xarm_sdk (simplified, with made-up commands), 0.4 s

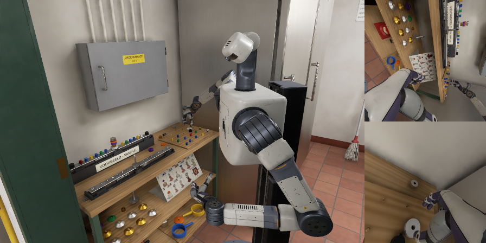R 232 -802 51, 0 0 -100, 53 -85 0, 60, tips 15 9 125, 24 84 125, 6 84 125, -10 40 66, -21 39 59. L 215 -46 53, -29 -92 26, -64 38 66, 96, tips 15 12 123, 21 -106 124, 4 -106 125, -13 -107 122, -28 -104 102. Base. Camera 313 818 662, -2 -94 -34, -100 4 -4
right.set_servo_cartesian([232.2, -802.1, 51.0, 179.9, 0.1, 32.1])
right.set_gripper_position(531)
right.move_thumb(15.2, 9.3, 124.6)
right.move_index(23.5, 84.1, 125.5)
right.move_middle(6.0, 84.4, 125.2)
right.move_ring(-10.2, 40.4, 65.8)
right.move_little(-21.0, 39.2, 59.3)
left.set_servo_cartesian([215.2, -45.6, 52.8, 68.9, -44.8, -2.1])
left.set_gripper_position(850)
left.move_thumb(15.0, 12.0, 123.1)
left.move_index(21.1, -105.7, 124.2)
left.move_middle(4.0, -106.2, 125.3)
left.move_ring(-12.6, -106.9, 121.5)
left.move_little(-28.1, -104.4, 102.2)
base.move(0.0, 0.0, 0.0)

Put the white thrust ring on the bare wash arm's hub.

right.set_servo_cartesian([226.4, -781.6, 48.2, 179.8, 0.2, 40.9])
right.set_gripper_position(533)
right.move_thumb(15.3, 9.0, 124.6)
right.move_index(23.5, 84.9, 125.5)
right.move_middle(6.0, 84.5, 125.2)
right.move_ring(-10.3, 40.5, 66.2)
right.move_little(-20.7, 39.1, 59.7)
left.set_servo_cartesian([215.4, -45.7, 53.2, 69.0, -44.7, -2.1])
base.move(-0.1, 0.0, 0.0)
